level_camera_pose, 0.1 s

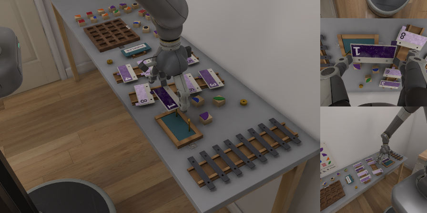R -1 621 774, 0 100 2, -42 -2 91, 114, tips 0 -71 176, 30 102 174, 0 66 178, -30 96 176. Camera 723, -4 66 75, 100 7 0
R500655444500600502458498591114t500500500i500500500m500500500r500500500

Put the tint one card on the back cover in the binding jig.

R500657433499600501454499589099t500521501i500504497m500471499r500499500
